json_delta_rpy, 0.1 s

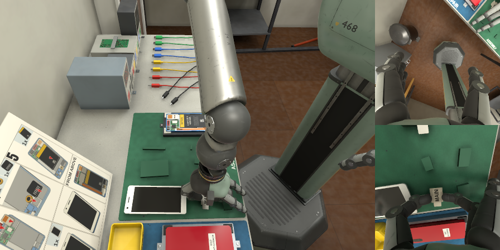R 538 -13 8, -1 0 -100, -78 62 1, 18, tips 0 -20 129, 23 98 134, 0 16 131, -23 97 134. L 367 223 254, 0 0 -100, 0 -100 0, 126, tips 0 76 145, 23 -74 147, 0 -74 147, -23 -74 147. Base. Camera 744 167 625, -38 -52 -76, -82 56 3

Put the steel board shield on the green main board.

{"right": {"position": {"x": -0.6, "y": -2.2, "z": 8.2}, "grip": 0.02, "index": {"index_x": 0.0, "index_y": -1.5, "index_z": 0.7}, "ring": {"ring_x": 0.0, "ring_y": 1.9, "ring_z": -1.5}}}
